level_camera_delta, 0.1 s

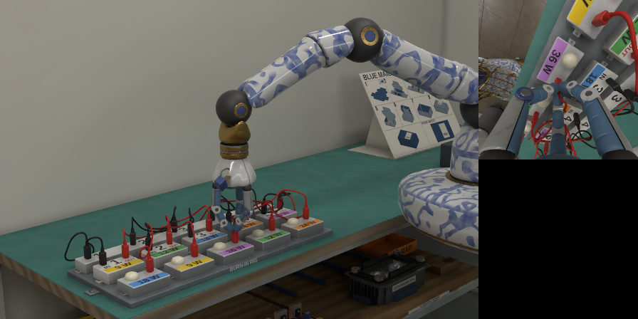R -19 524 1529, -1 100 -1, -68 0 73, 2, tips 0 -7 145, 8 4 147, -10 5 147. Base. Camera 599, 0 24 97, 100 2 0

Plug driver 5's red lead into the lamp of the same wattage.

R502514498500500499509t500514492i477486484m523488484 B500500500
